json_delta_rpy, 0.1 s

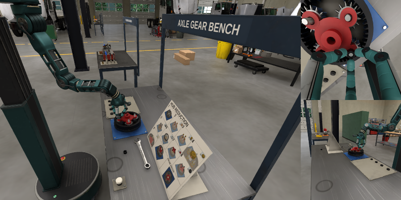R 480 -198 98, 0 0 -100, -98 -19 0, 20, tips 0 -18 152, 16 9 152, -16 9 151. Base. Camera 400 -1092 708, 28 83 -49, 95 -31 2

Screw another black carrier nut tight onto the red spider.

{"arm": {"position": {"x": 0.1, "y": -0.7, "z": 0.0}, "rotation": {"roll": -0.1, "pitch": -0.2, "yaw": 12.6}, "grip": 0.15}}
